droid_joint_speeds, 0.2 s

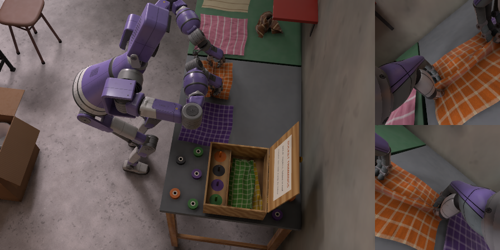R joints 125 13 -94 114 51 -94 101, 481 70 815, 0 0 -100, 100 0 0, 0, tips 16 42 123, 21 56 125, 5 55 124, -13 52 122. L joints 106 77 -78 135 47 -69 65, 470 246 795, 1 0 -100, -100 0 -1, 25, tips 15 -25 125, 21 -65 125, 4 -66 125, -13 -65 122. Torso joints 267. Base. Camera 524 -1146 2583, -7 49 -87, 99 14 -1

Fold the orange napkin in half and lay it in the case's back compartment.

[0.00, 0.00, 0.00, -0.01, 0.00, 0.00, 0.00, 1.00, 0.000, 0.000, 0.000, 0.000, 0.000, 0.000, 0.000, 0.000, 0.000, 0.000, 0.000, 0.000, 0.00, -0.03, 0.01, -0.06, 0.00, 0.03, -0.03, 0.90, -0.001, -0.005, -0.001, 0.000, 0.010, 0.001, 0.000, 0.011, 0.000, 0.000, 0.017, 0.000, 0.000, 0.000, 0.000, 0.00]
